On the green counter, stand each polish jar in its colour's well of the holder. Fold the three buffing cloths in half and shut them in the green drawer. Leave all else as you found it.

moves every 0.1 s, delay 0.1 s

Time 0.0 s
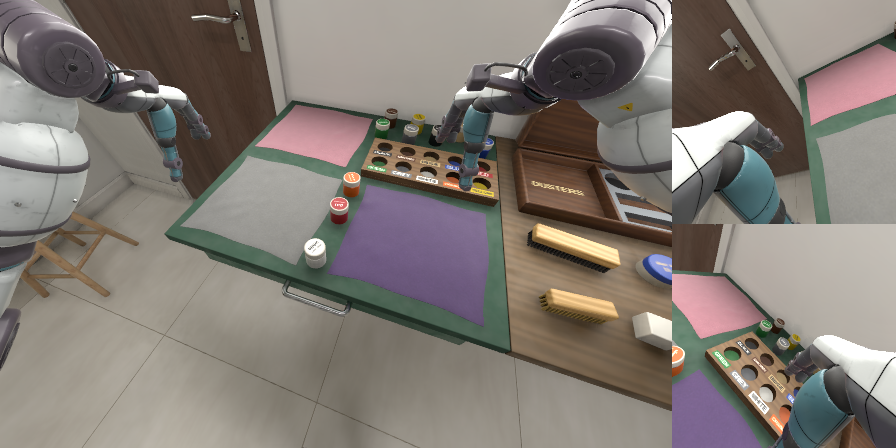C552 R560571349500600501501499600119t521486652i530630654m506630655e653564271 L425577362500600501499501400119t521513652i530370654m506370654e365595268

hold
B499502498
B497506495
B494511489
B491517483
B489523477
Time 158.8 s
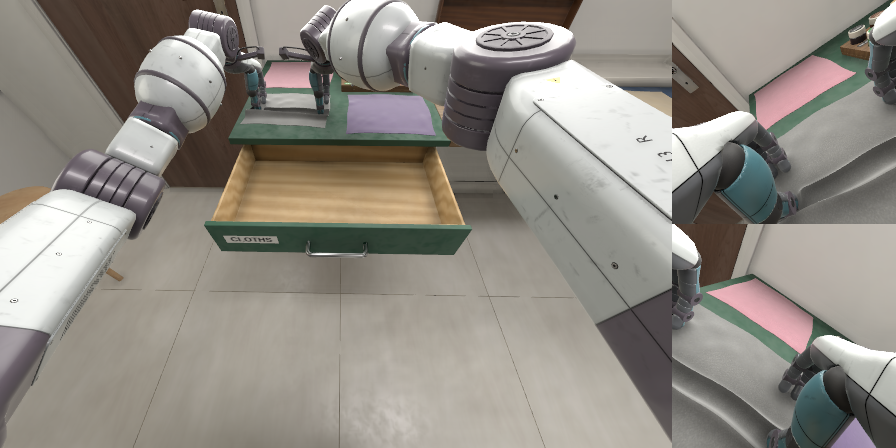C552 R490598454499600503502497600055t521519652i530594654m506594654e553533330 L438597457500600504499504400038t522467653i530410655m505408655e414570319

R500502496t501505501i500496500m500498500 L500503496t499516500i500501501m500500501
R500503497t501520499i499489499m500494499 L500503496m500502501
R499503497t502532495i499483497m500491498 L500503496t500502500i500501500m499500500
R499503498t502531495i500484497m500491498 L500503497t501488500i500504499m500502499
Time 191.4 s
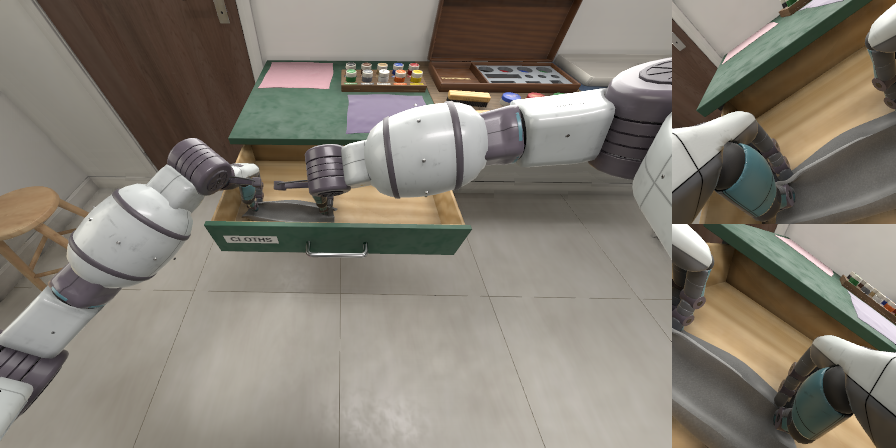C552 R494630369500600500501500600005t522546653i529570654m506572654e602538320 L445629373500600501498501400005t522455653i530430654m506429654e373610261

Rt500479500i500521500m500518500 Lt500525500i500475500m500477500
Rt500482500i500516500m500514500 L500505501t501520499i500480499m500481499
Rt500488500i501511500m500510500 Lt500514499i500490499m500487499
Rt500491500i501508500 Lt501510499i500497500m500493500
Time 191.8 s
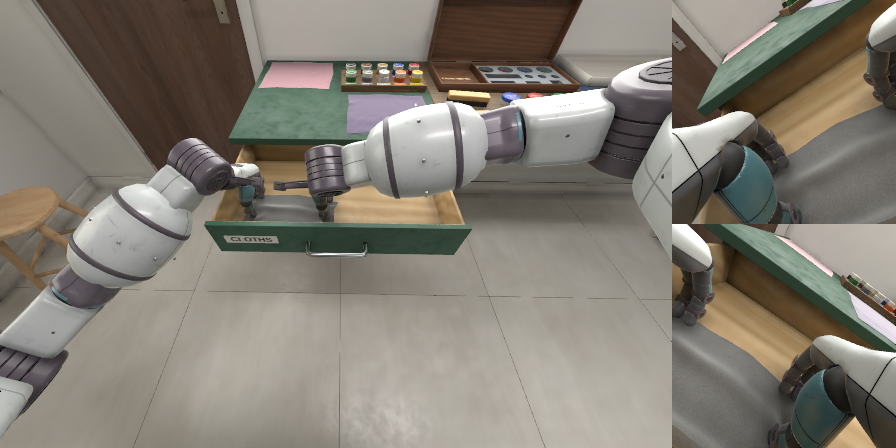C552 R494630369500600500501500600048t521524653i529592654m506592654e602538320 L445630373500600500498500400058t521480653i530402655m506402654e373610261

L500503500
Rt500499500i500504500m500503500 Lt500499501m500496501
Rt501511499i500495500m500498500 Lt500484500i500507500m500502500
Rt502524496i499486498m500493499 Lt501469497i500515498m500507499
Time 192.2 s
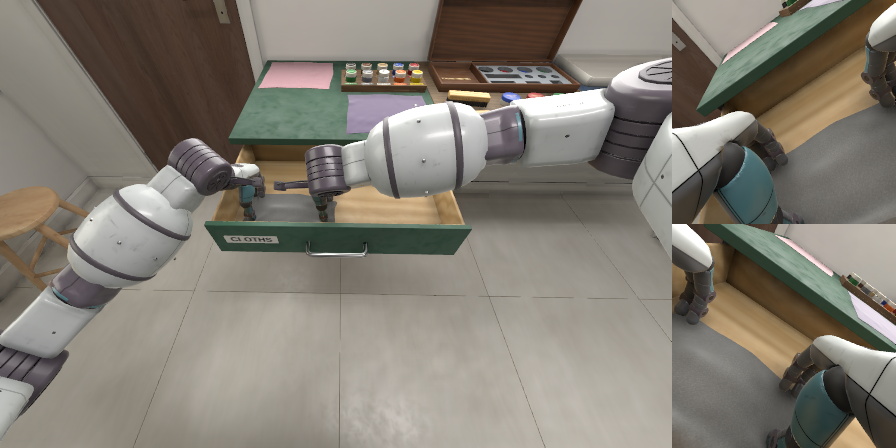C552 R494630369500600500501500600055t521521652i530596654m506597654e602538320 L445630373500600501498501400070t522488652i530400654m506396654e373610261

Rt503535491i499478496m500488498 Lt503458491i500524496m500513498
Rt503529492i500481496m500489498 Lt503467492i500519496m500512498
R500502500t498481504i500509502m500502502 Lt501485496i500512498m500509499
Ri501519504m500507503 Lt499502502i500503500m500505501
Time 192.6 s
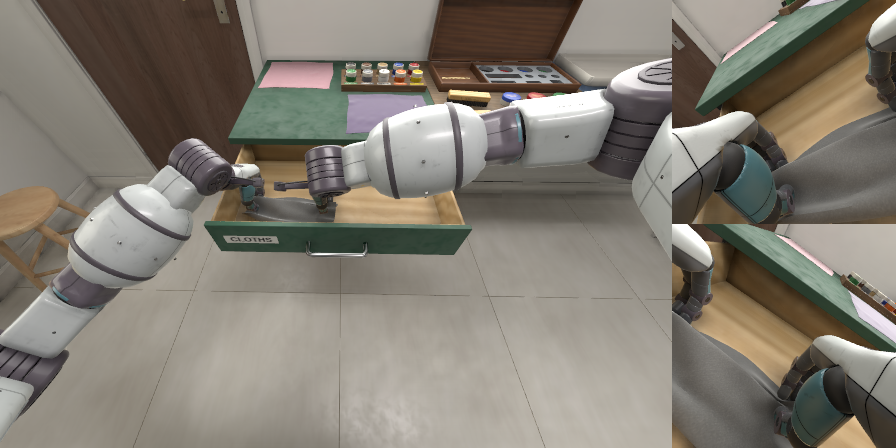C552 R494630369500600500501500600009t524553646i529577651m506587652e602538320 L445630373500600500498500400016t524450646i530420652m506408652e373610261

Rt497469507i500522504m500510504 Lt498510505i500498502m500502502
Ri501516502m499508502 Lt499512505i500496502
Rt500492500
Rt500495500 Lt500505502i500498501m500501501
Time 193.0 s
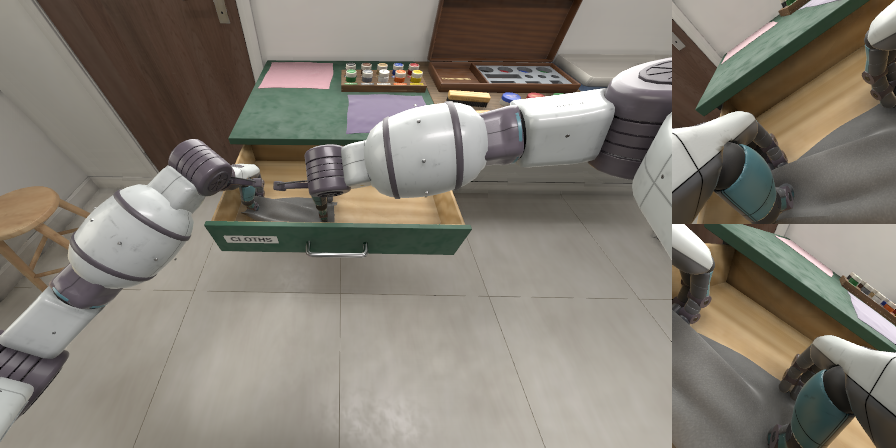C552 R494630369500600500501500600050t521524653i530595655m506594655e602538321 L445630373500600500498500400018t522455650i530421653m506412653e373610261

Rt500495500 Lt499505502i500497501m500500501
R501500501i500505501m500501501 L500499500
R501496501i500504500 L500494500i500498501
R501488502m500499500 L499487500t500503501
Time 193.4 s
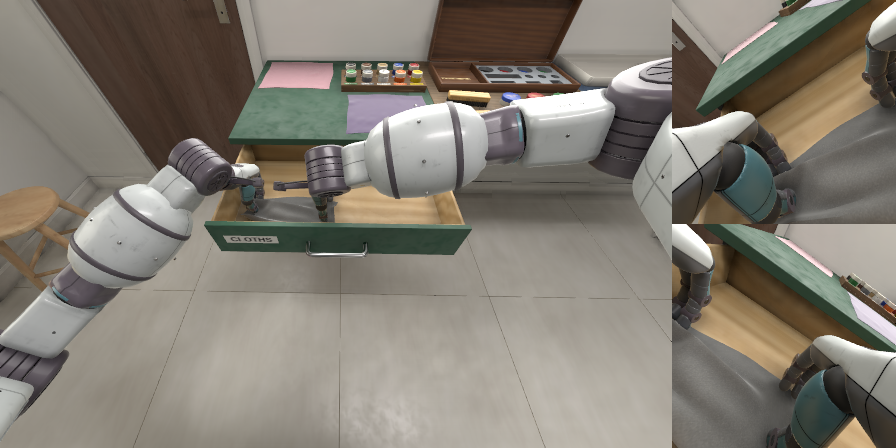C552 R494629369500600500501500600055t521522653i530598655m505596655e602538320 L445630373500600500498500400024t522460652i530418654m506413654e373610261

R501480502t500501500i500496499m500497499 L499480499t500507501i500498501m500503501
R501474502t500503500i500494499m500497499 L500476498t500510500i500495500m500499500
R501478501i500494499 L501478499t500513500i500492500m500496500
R501488500i500496500 L500487500t500512500i500489500m500491500
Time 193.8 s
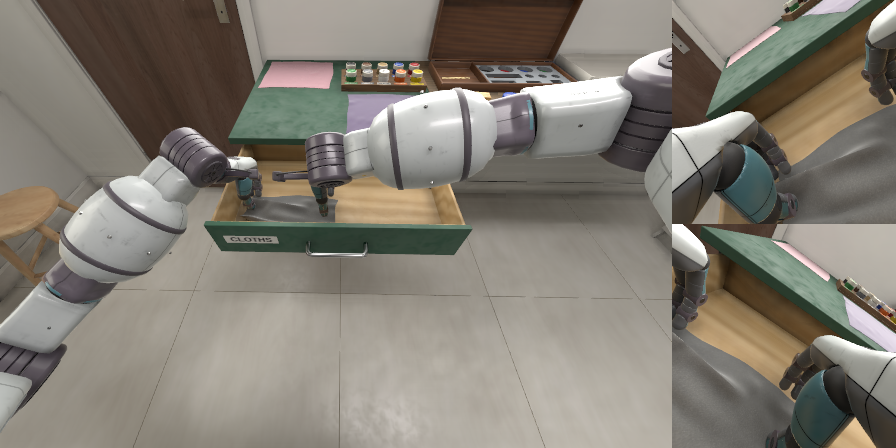C552 R494623369500600500501500600056t521520653i530597655m506595655e603534320 L445623373500600500498500400031t522467653i530416655m506414655e373608263

Rm500499500 L500497500499499500500t500512500i500489500m500489500
Rt500501500 Li500492500
hold
Rt501500500m500499500 Lt500497500i500501500m500501500
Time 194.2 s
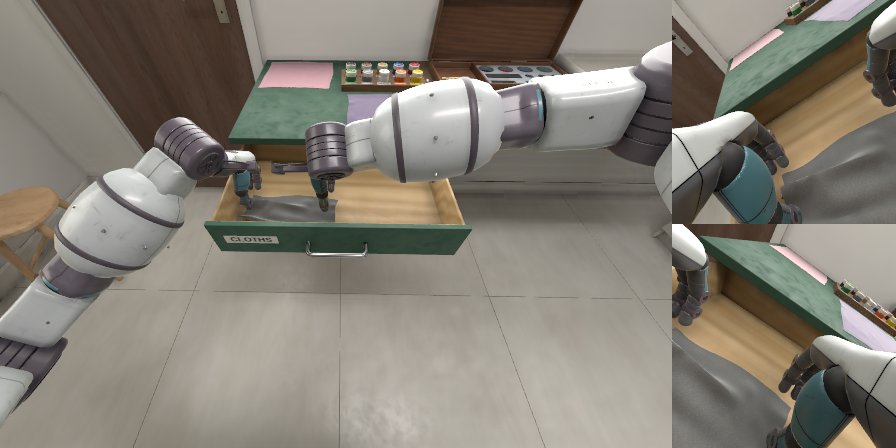C552 R495620369500600500501500600051t521522653i530593655m506594655e604532319 L445620372500600500499500400057t521480653i530403655m506403654e373607264

Rt500503500i500496500m500496500 Lt500492500i500505500m500505500
R500502501t500505500i500495500m500494500 L501502501t500489500i500508500m500508500
R501504502i500495500 L501504502t500489500i500510500m500510500
R501506502t500504500i500495500m500494500 L501505504t500490500i500511500m500511500
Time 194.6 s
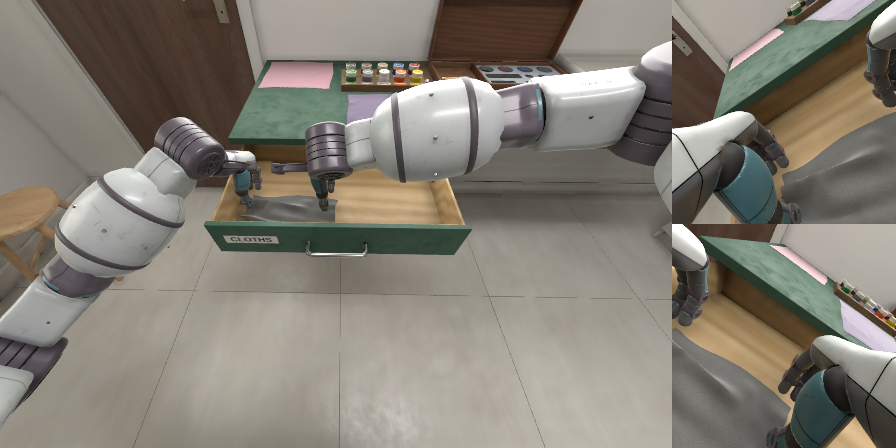C552 R495620369500600500501500600046t522524653i530590655m506590655e604532320 L445620373500600500499500400049t521475653i530406655m506406654e373607265

R501506503t500504500i500496500 L501506504t500496500i500507500m500507500
R501507503t500504500 L502506504t501493499i500506499m500503499
R501507503t500501500 L503507504t500502500i500501500m500501500
R501508503t500508499i500494499m500497499 L502507504t500499500i500503500m500504500
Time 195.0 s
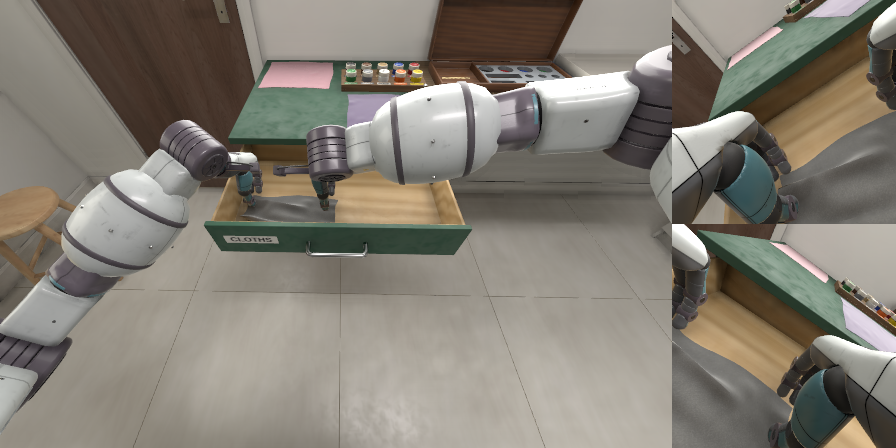C552 R495622370500600500501500600035t522529653i530585655m506584655e604533320 L445622374500600499499499400030t522466653i530417654m506416654e374608265

R501508503t500501500i500499500m500500499 L502508504t500496499i500504499m500502500
R501508502t500501500m500501500 L501508503t502479494i500514496m500507497
R500507501 L501508502t500500501i500501500m500501500
R500507500 L500507500t500496500i500502500m500503500
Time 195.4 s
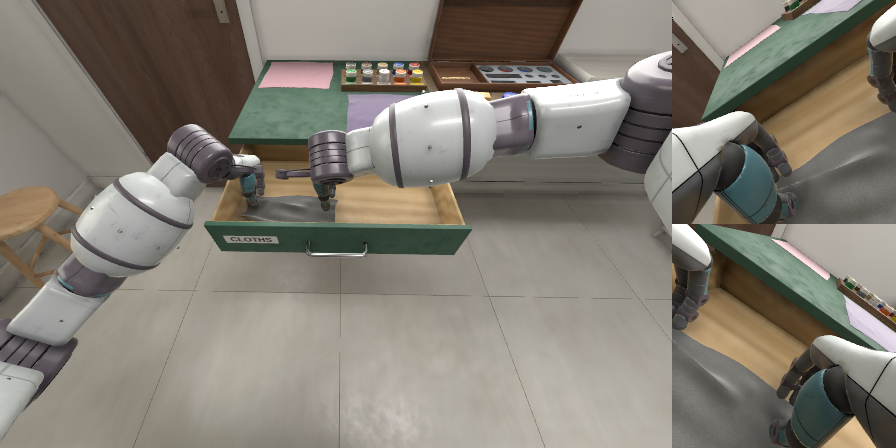C552 R496625372500600500501500600031t522532653i530583654m506584654e603535320 L446625376500600499499499400019t522460651i530423653m506419654e376609265

R500506500i500501500 L500506500t501489497i500507498m500506499
R500504500 L500505500t500501500i500499500m500500501
R500502500 Lt499509502i500494502m500497501
Lt498515504
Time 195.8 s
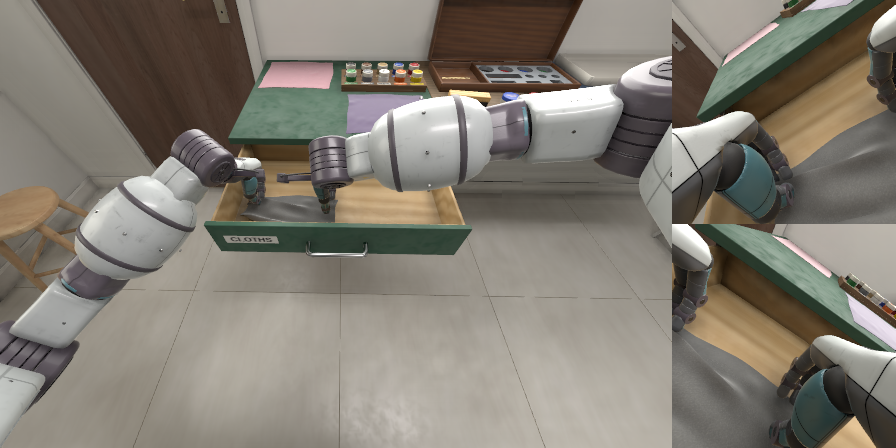C552 R495628372500600500501500600032t522532653i530584655m506585655e603537320 L446627376500600500499500400003t523450650i530429652m506425653e376610264

Lt499508502
hold
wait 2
R500502500 L500502500
R500503500 L500503500
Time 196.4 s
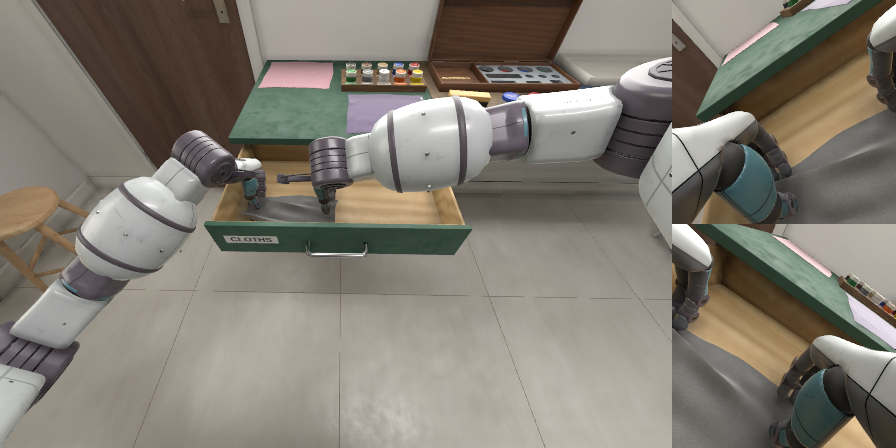C552 R495628372500600500501500600033t522532653i530584655m506585655e603537320 L446628376500600500499500400024t521464653i530420655m506420654e376610264

R500503500 L500504500
R500503500 L500503500
R500503500 L500503500
R500503500 L500503500
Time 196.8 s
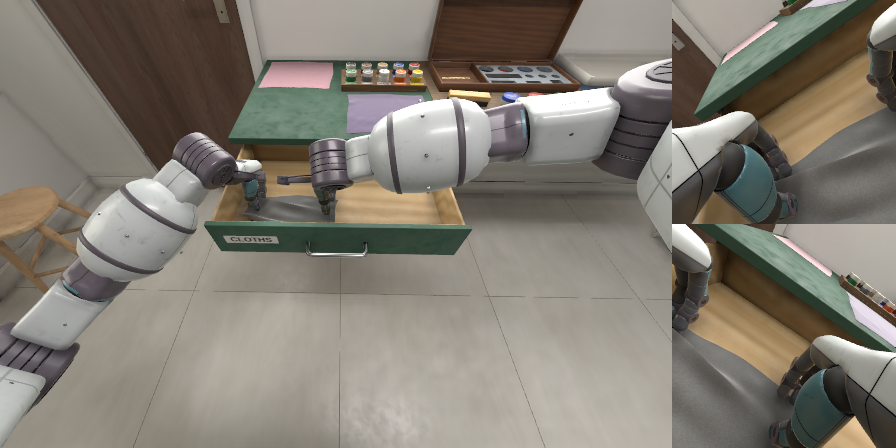C552 R495629372500600500501500600033t522532653i530584655m506585655e603538320 L446629376500600500499500400024t521464653i530420655m506420654e376610264

R500503500 L500503500
R500503500 L500504500
hold
L500503500
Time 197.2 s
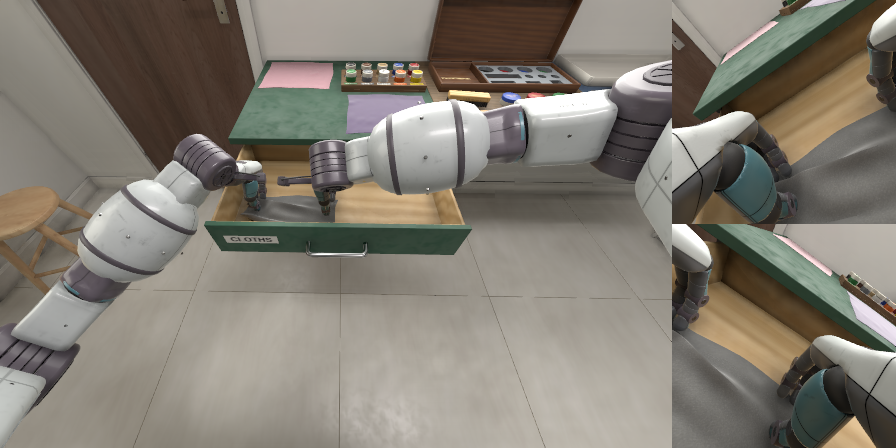C552 R495629372500600500501500600032t522532653i530584655m506585655e603538320 L446630376500600500499500400024t521464653i530420655m506420654e376611264

R500504500
Rt500502500i500498500m500498500 Lt500498500i500502500m500502500
R500503500t500505500i500495500m500495500 Lt500495500i500505500m500505500
hold
Rt500505500i500495500m500495500 Lt500495500i500506500m500505500
Rt500504500i500495500m500495500 L499504501t500495500i500506500m500505500
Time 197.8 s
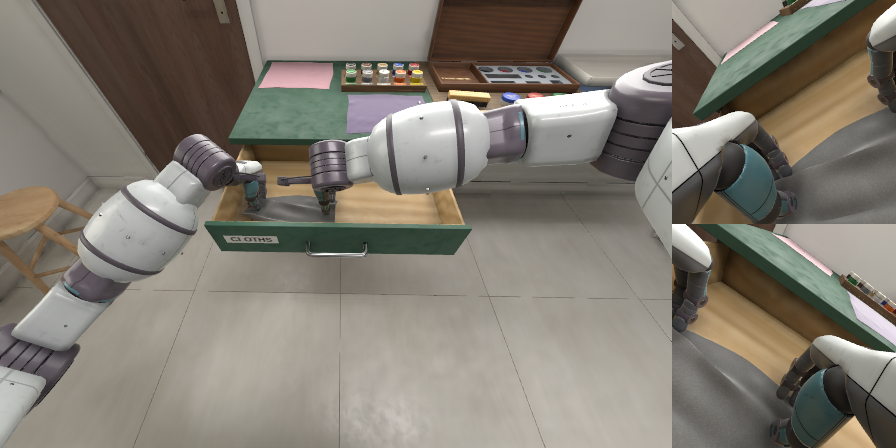C552 R495629372500600500501500600026t521534653i530581655m506581655e603538320 L446629376500600500499500400017t521461653i530423655m506423654e376611264

Rt500504500i500495500m500495500 Lt500495500i500506500m500505500
Rt500505500i500495500m500495500 Lt500495500i500506500m500505500
Rt500505500i500495500m500495500 L500503500t500494500i500506500m500505500
Rt500505500i500495500m500495500 Lt500494500i500507500m500505500
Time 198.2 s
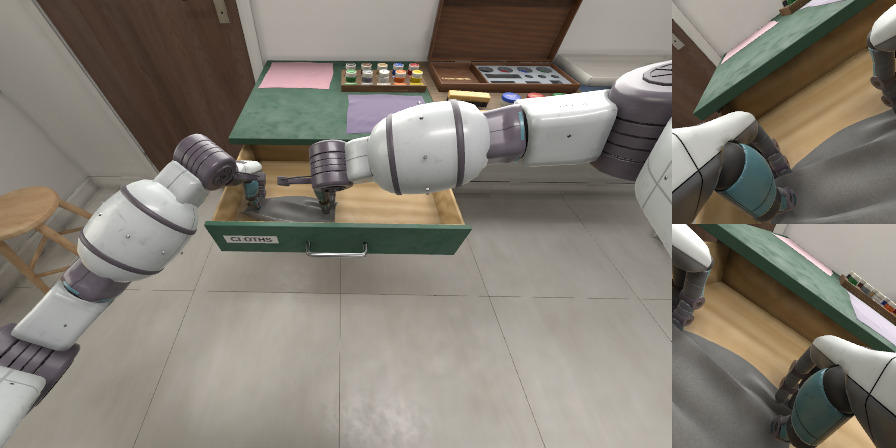C552 R495629372500600500501500600017t521538653i530575655m506575655e603538320 L446629376500600500499500400008t521458654i530430655m506429654e376610264

Rt500506500i500494500m500495500 Lt500499499i500507499m500505500
Rt500506500i500494500m500495500 Li500508499m500506500
Rt500506500i500494500m500494500 Lm500506499
Rt501507500i500494500m500494500 Lt501496499i500503499m500501499
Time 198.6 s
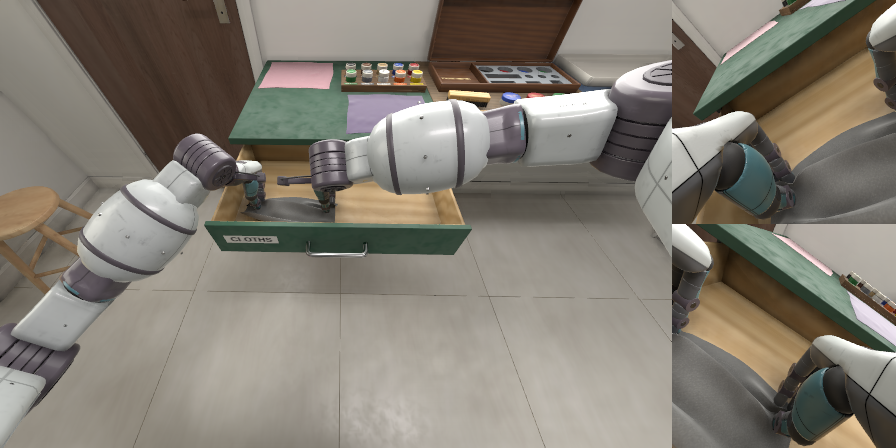C552 R495629372500600500501500600006t521543654i530569655m506569655e603538320 L446629376500600500499500400002t521457654i530435655m506434655e376610264

Rt501507499i500494499m500494499 Lt502481495i499511496m500504497
R501503501t501508499i500495499m500495499 Lt504467488i499519491m501508495
Rt501512496i500492497m500496498 L500504501t506458481i498525487m501512493
Rt503526490i499483493m501493496 Lm501513493
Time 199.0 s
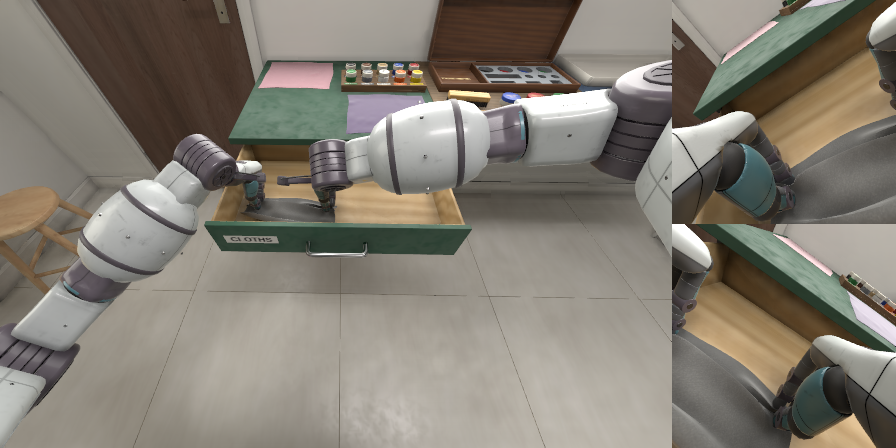C552 R495629372500600500501500600000t521546654i530565655m506563655e603538320 L446629376500600500499500400000t520457654i529438655m506435654e376611264

R500503500t505539482i498473488m501488494 L499503501t506460482
Rt505541480i497472486m501487493
R500503500i497473487 Lm502512494
Rt506541480
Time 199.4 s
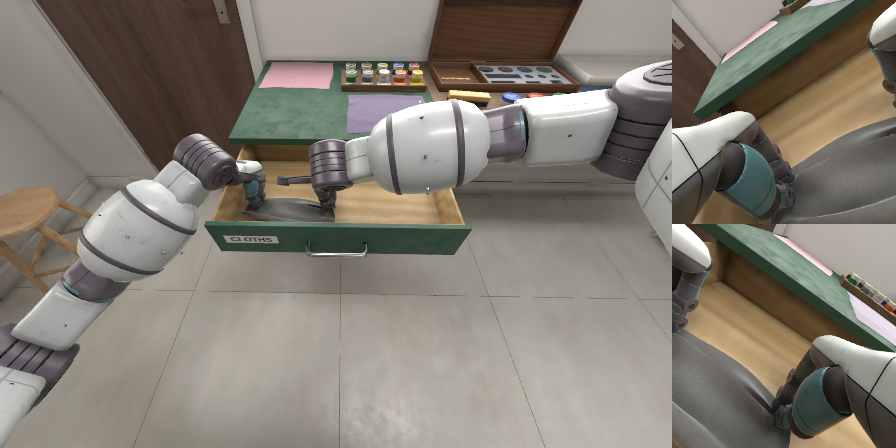C552 R495629372500600500501500600000t520548654i530562655m504560653e603538320 L446629376500600500499500400000t521456653i530437655m505436654e376610264

Rt506541481
hold
R501504500 L500504500t505460482
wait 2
R500503501 L500503501
R500499501 L500498501
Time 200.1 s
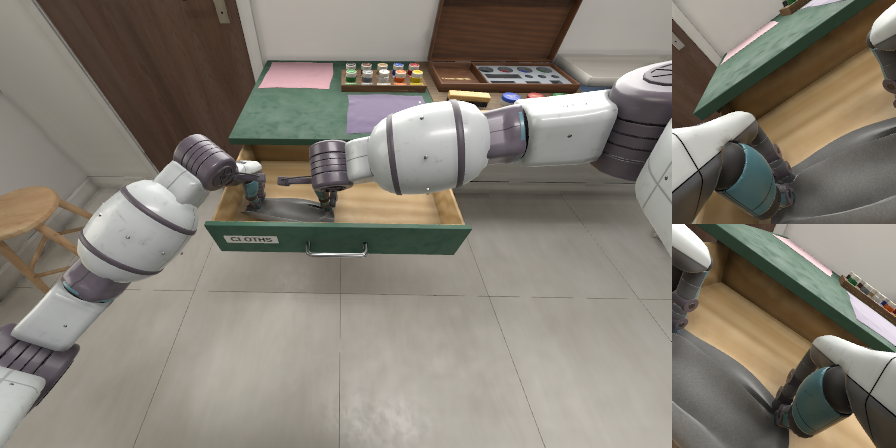C552 R495629372500600500501500600000t520548654i530562655m503560653e603538320 L446629376500600500499500400000t521455653i531437655m506436654e376611264

R500493500 L500493501
R501485500 L500485500
R501478500 L500478500
R500475500 L500475500
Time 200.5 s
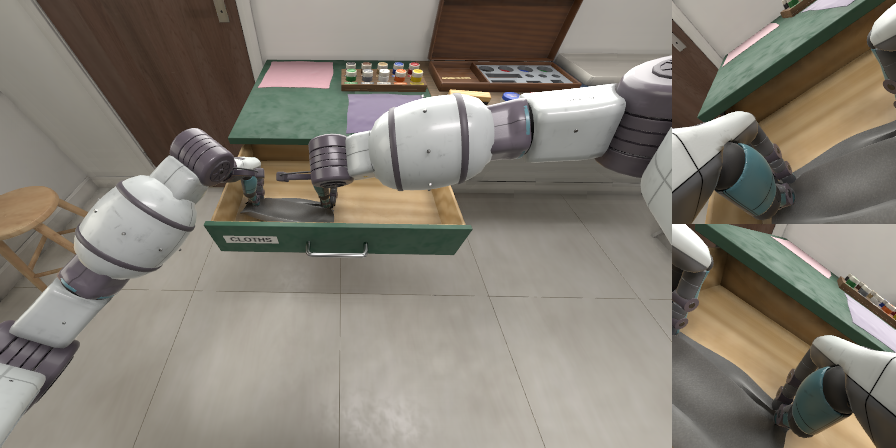C552 R496625371500600500501500600000t520549654i530562655m503560653e603536319 L446625376500600500499500400000t521455653i531437655m506436654e376610264

R499476500 L500477500
R499480501 L500481500
R500485501 L500485500
R500492500 L500491500
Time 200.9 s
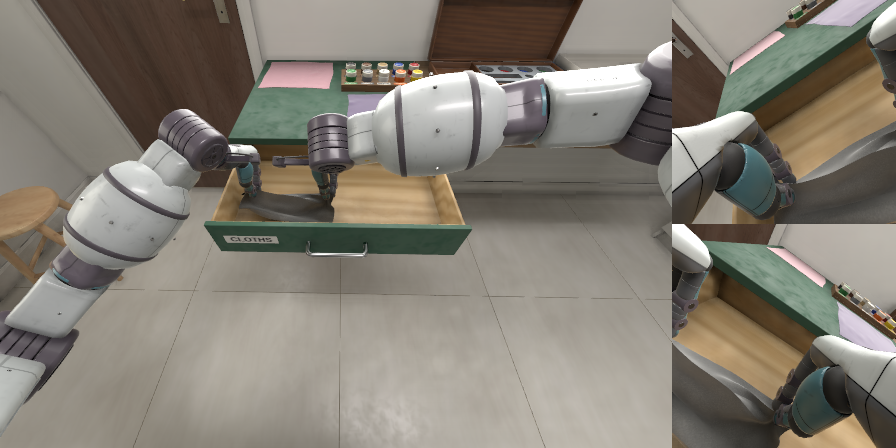C552 R495616372500600500501500600000t520549654i530562655m503560653e605531319 L446617376500600500499500400000t521455653i531437655m506436654e376607268

hold
R500500500
hold
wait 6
R500496500 L500496500
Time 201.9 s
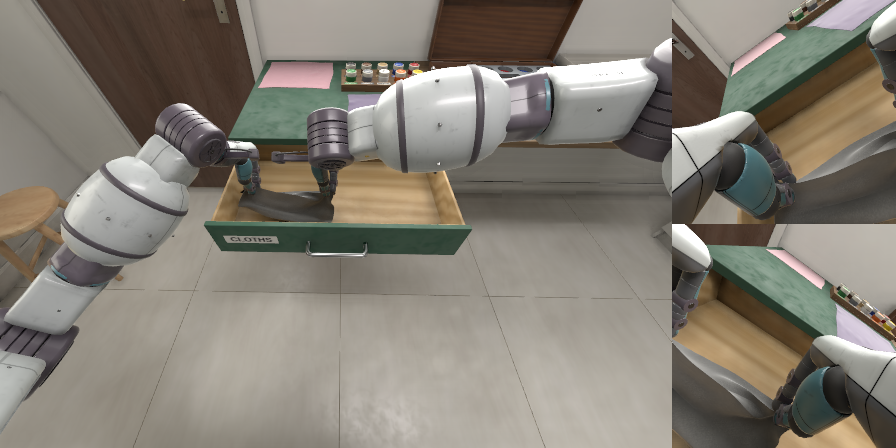C552 R495615372500600500501500600000t520549654i530562655m503560653e605530319 L446615376500600500499500400000t521455653i531438655m506436654e376606269

R500490500 L500491500
R500483500 L500483500
R500478500 L500478500
R500472500 L500472501
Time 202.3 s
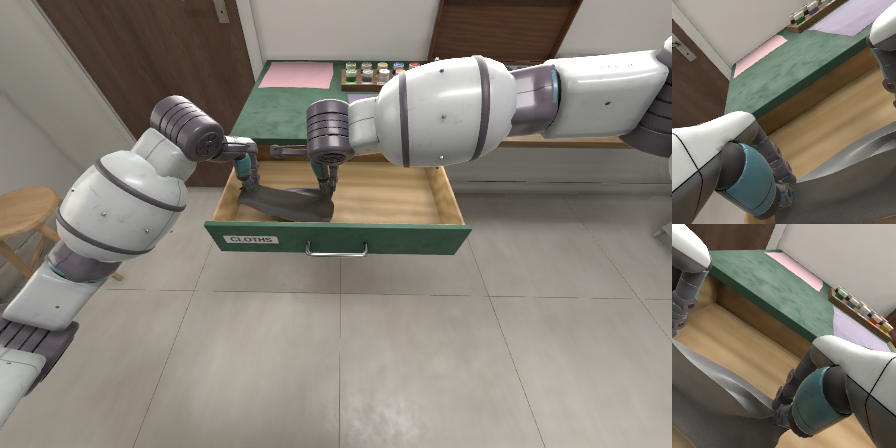C552 R496611372500600500501500600000t520549654i530562655m503560653e605529319 L446611376500600500499500400000t521455653i531438655m506436654e376605270

R500469500e502480498 L500469501
R501467500e502479497 L500468500e500486516
R500466501499501500500e502480497 L500467500e500485516
R500466501e502481497 L500466500
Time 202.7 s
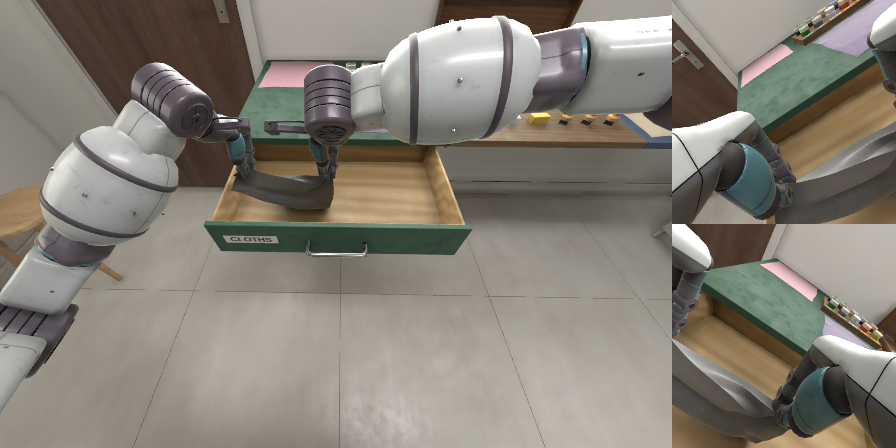C552 R496598372500600500501500600000t520549654i530562655m503560653e606521318 L446598376500600500499500400000t521455653i531438655m506436654e376601275

R500467500e501482497 L500467500499501500500
R500467500500500500500e503481496 L500467501
R500466500 L500466501
R500466500 L500467500
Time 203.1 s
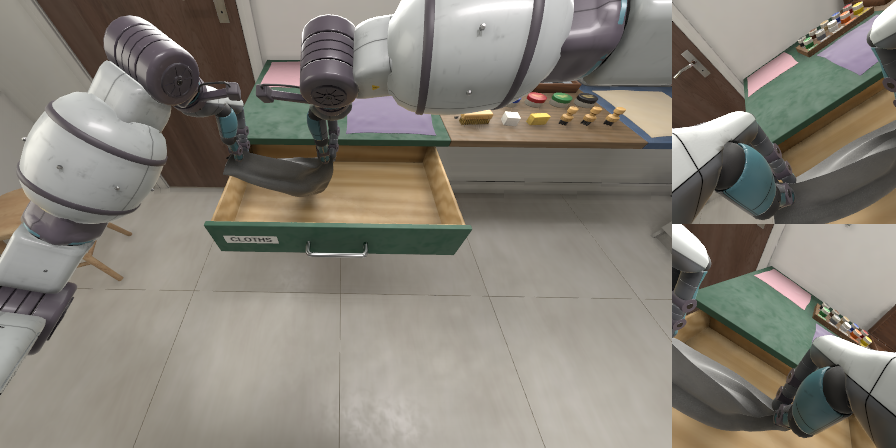C552 R496585372500600500502500600000t520549654i530562655m503560653e607514316 L446585376500600499498499400000t521455653i531438655m506436654e377595282

R500467500 L500467501
R500471500 L500471501e496478513
R500475501 L500475500e489472509
R500481501 L499481500e487474505
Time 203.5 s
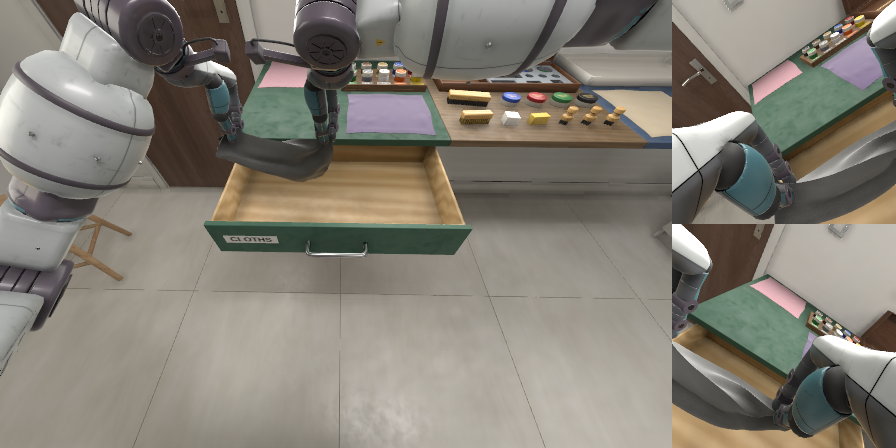C552 R496572372500600499502501600000t520549654i530562655m503560653e608508315 L446572376500600499498499400000t521455653i531438655m506436654e378589288

R499486500 L500486500e490481503
R500494500
L500497501
hold
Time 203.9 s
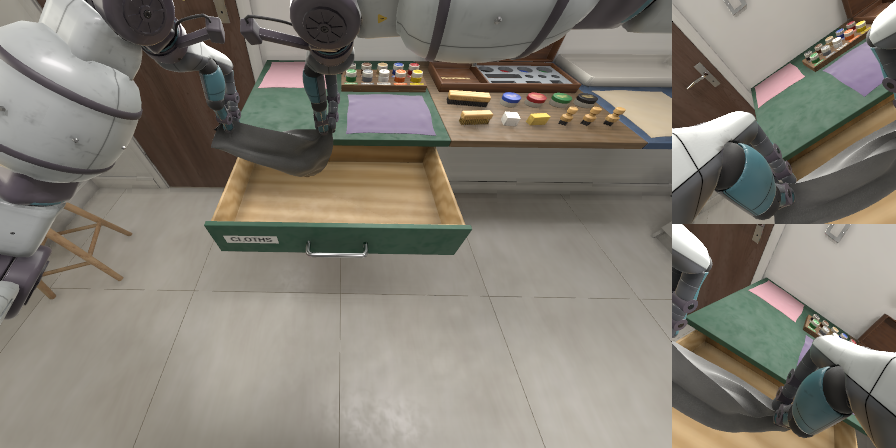C552 R496568372500600499502501600000t520549654i530562655m503560653e607505314 L446568376500600499498499400000t521455653i531438655m506436654e374581290

R500500500
hold
hold
hold
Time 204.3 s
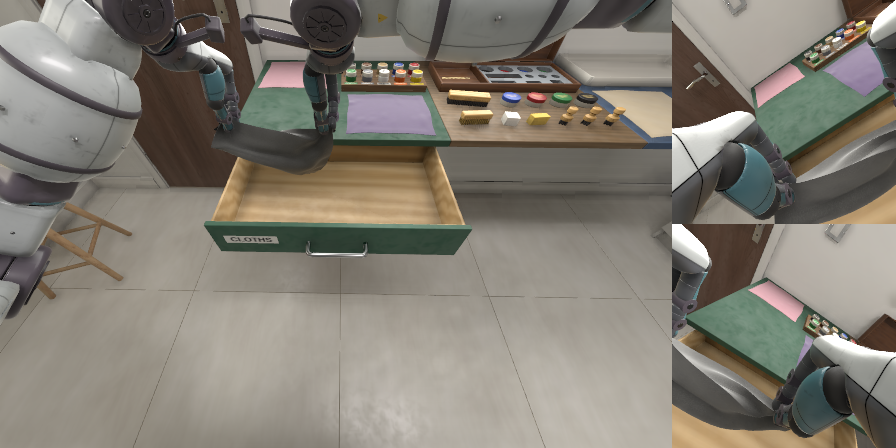C552 R496568372500600499502501600000t520549654i530562655m503560653e608505314 L446568376500600499498499400000t521455653i531438655m506436654e374581290

hold
hold
Lt505463483i498524488m501511494
Lt503479492i499510495m501501498
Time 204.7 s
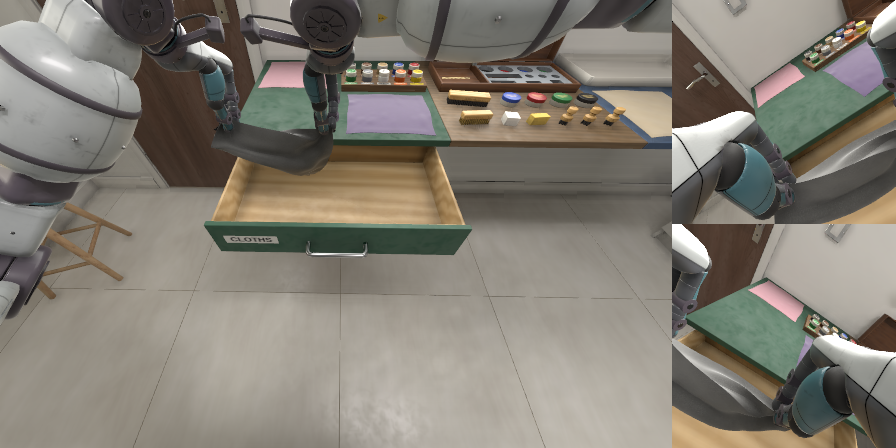C552 R496568372500600499502501600000t520549654i530562655m503560653e608505314 L446568376500600499498499400000t521455653i531438655m506436654e374581290

Lt502501498i499489499m500487500
Lt501513500i500480500m500485500
Lt501516501i499479500m500482501
Lm500489500
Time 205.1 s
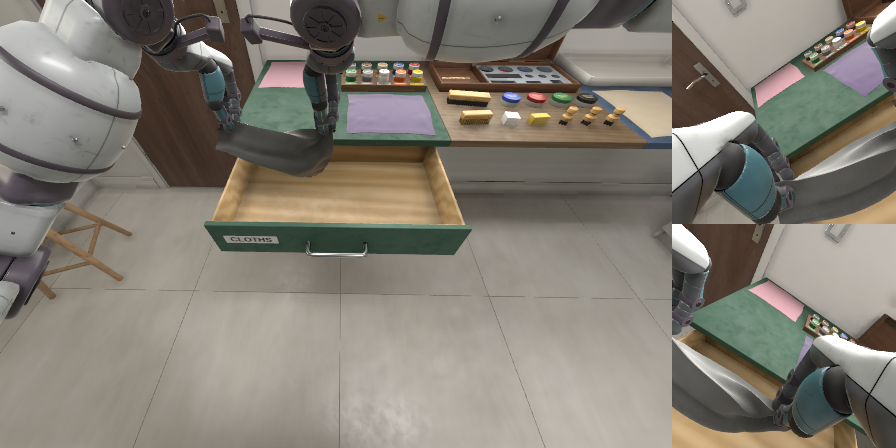C552 R496568372500600499502501600000t520549654i530562655m503560653e608505314 L446568376500600499498499400015t522459652i530424654m506423654e374581290

Lt500505500i500495500m500495500
hold
R500499500 Lt500501500m500499500
R500498500 Lt500504500i500497500m500496500
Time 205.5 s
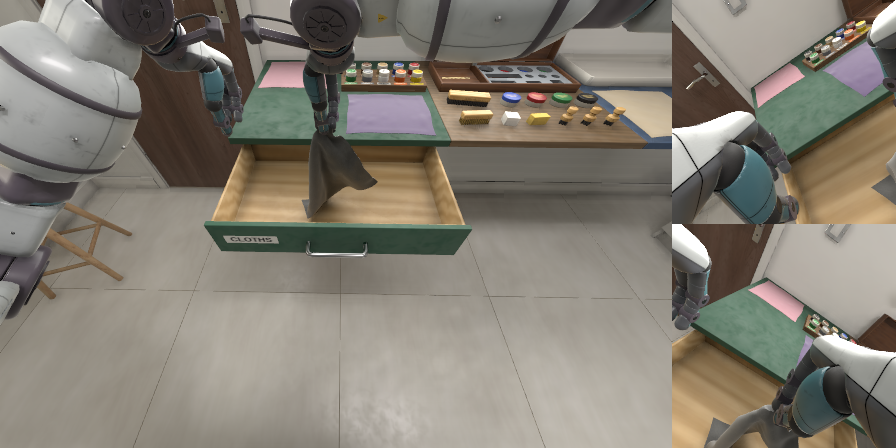C552 R496568372500600499502501600000t521549654i530562655m503560653e608505314 L446568376500600499498499400032t522468653i530415655m506416654e374581290

R500496500 Lt500503500i500498500m500497500
R500495500 Lt500505500i500495500m500495500
R499494500 Lt500502500i500498500m500498500
R499492500 L499500499500500499500t500505500i500495500m500495500
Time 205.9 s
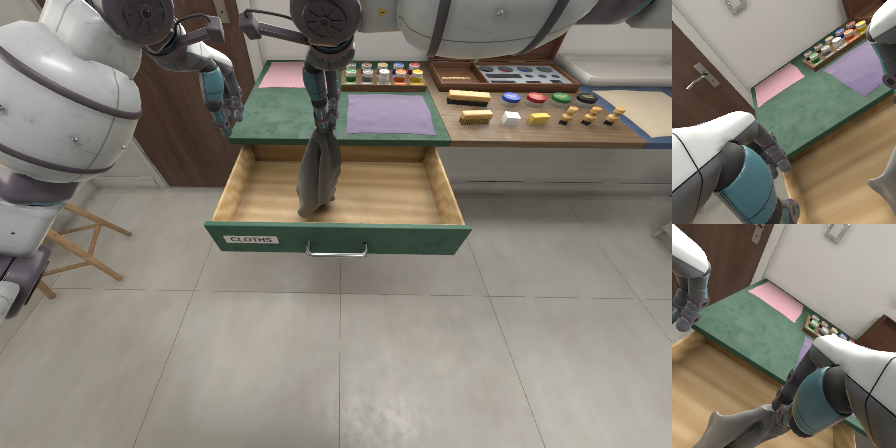C552 R496566372500600499502501600000t521549654i530562655m503560653e608504314 L446568376500600499498499400041t521472653i530412655m506411654e374581290

R499491500 L498500499500500498500t500502500i500498500m500498500
R500489500 L497500499500500497500t500505500i500495500m500495500
R499488500 L497500500500500496500t500502500i500498500m500499500
R499486500 L496501500500500495500t500505500i500495500m500496500
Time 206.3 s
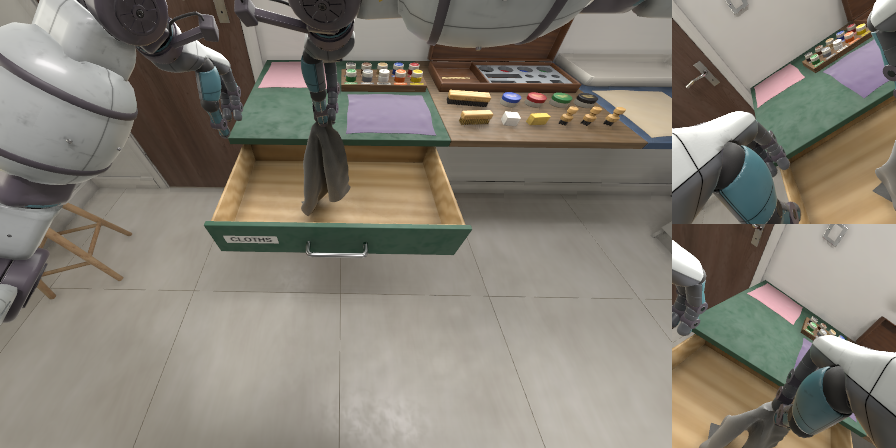C552 R496562372500600499502501600000t521549654i530562655m503560653e607503314 L445568376503600499498499400049t521476653i530407655m506407654e373581289

R499486500 L495500500500500493500t500502500i500499500m500499500
R499486500 L493501499500500491500t500505500i500496500m500495500
R499486500 L493501499500500489500t500502500i500499500m500498500
R500486501 L492501498500500488500t500505500i500495500m500495500
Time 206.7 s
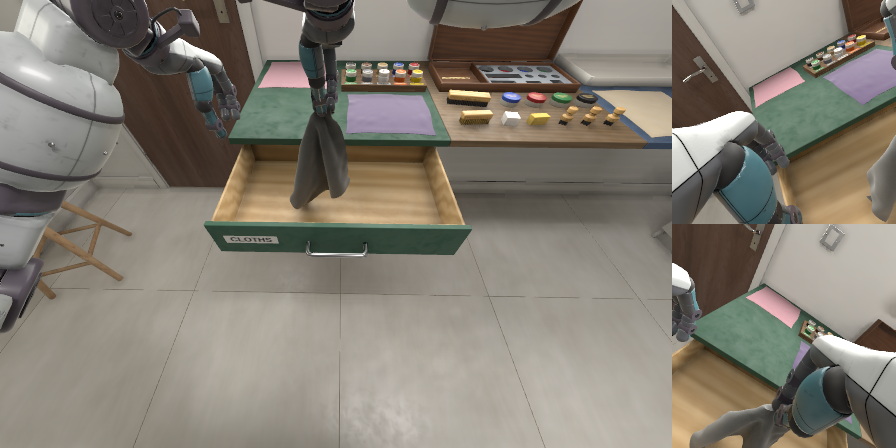C552 R495557372500600499502501600000t521549654i530562655m503560653e607500313 L444568376513599499498499400056t521480653i530404655m505403654e371584285

R500486501 L492501499500500487500t500507500i500493500m500494500
R500486500 L491501499500499486500t500510500i500490500m500491500
R499486500 L491501499500499485500t500511500i500489500m500489500
R499486500e499489497 L491501499500500485500t500511500i500489500m500489500
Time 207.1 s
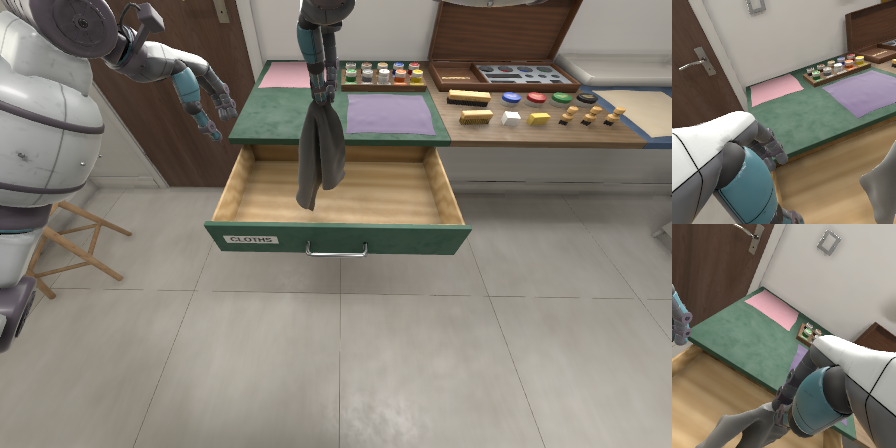C552 R495551372500600499502501600000t521549654i530562655m503560653e607498313 L441568375531595499498500400072t521488653i530395655m505396654e369589279

R499486500e499490497 L491502499500500484500i500493500
R499485500 L492502499500500484500
R499486501 L492503499499500484500
R499485501 L492502499500500484500
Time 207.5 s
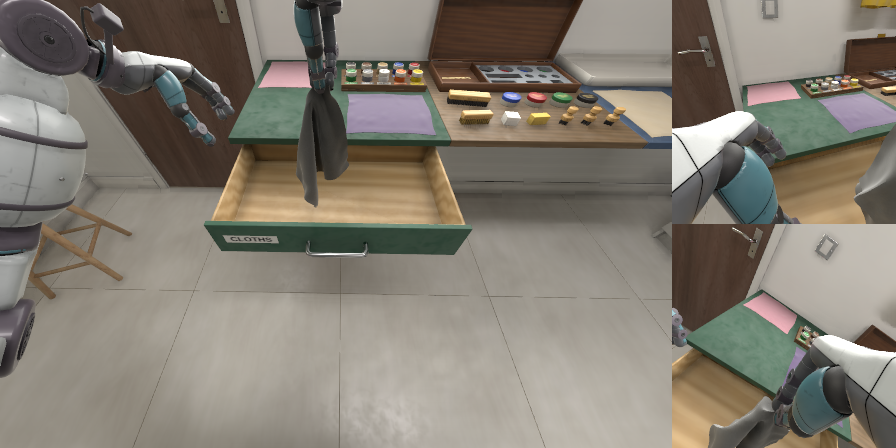C552 R495545372500600499502501600000t521549654i530562655m503560653e606494312 L439568375551586499498500400090t521497653i530387655m505387654e368596271

R500486500 L492503499500500484500
R500486500 L492503499500500485500
R500485500 L492502499499500485500
R499486501 L492503499499500486500
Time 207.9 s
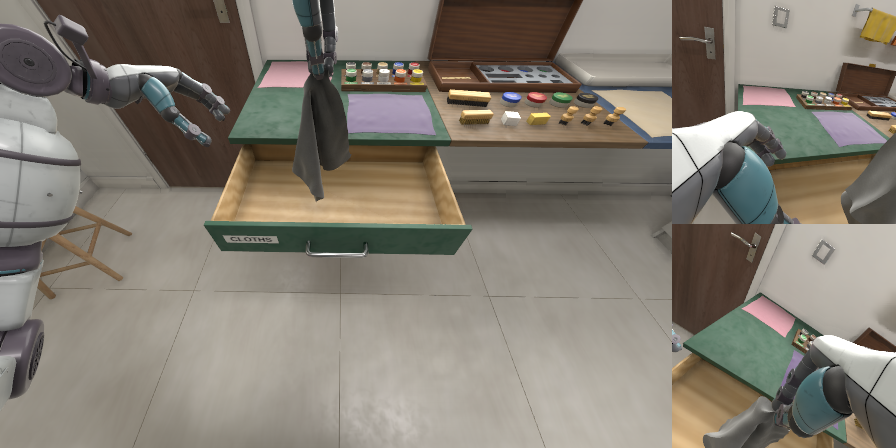C552 R494540372500600499502501600000t521549654i530562655m503560653e605492311 L436568374568573499498501400090t521497653i530387655m505387654e370603265

R499487501 L493503499500500487500
R499488500 L494503499500500488500
R500488500 L494502499500500489500
R500489500 L494501499500500491500
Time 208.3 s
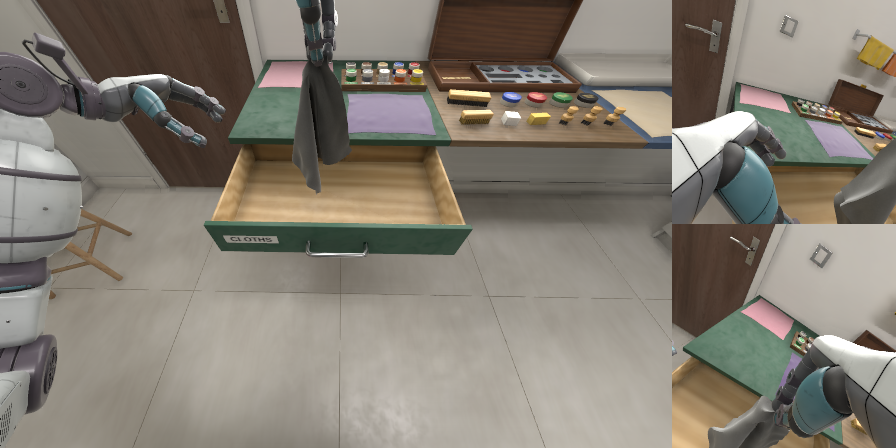C552 R494534372500600499502501600000t521549654i530562655m503560653e605489311 L434569374580560498498501400090t521497653i530387655m505387654e373610260

R500490500 L495502499500500493500
R499492500 L496501500500500495500
R499494500 L497501500499500496500
R499496500 L498501500499500497500
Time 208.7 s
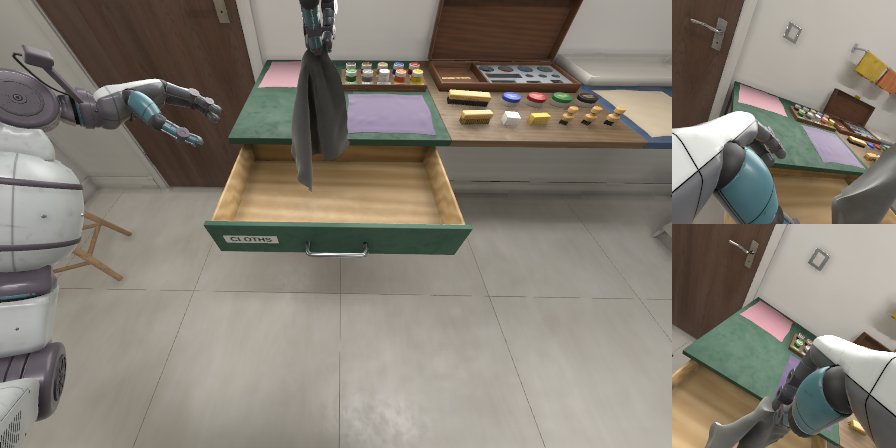C552 R494531372500600499502501600000t521549654i530562655m503560653e604488310 L432569374585552499498501400090t521497653i530387655m505387654e376613258

R500497500 L499501500500500498500
hold
hold
hold
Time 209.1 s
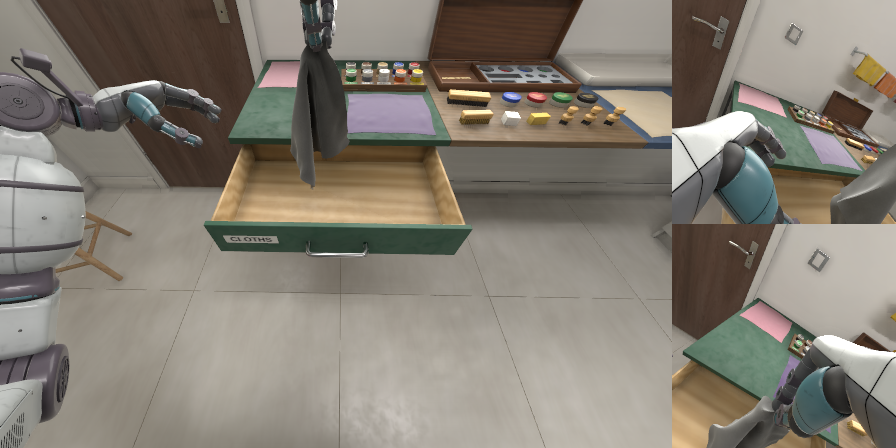C552 R494530372500600499502501600000t521549654i530562655m503560653e604487310 L432569374587550498498501400090t521497653i530387655m505387654e376614257

hold
hold
hold
hold
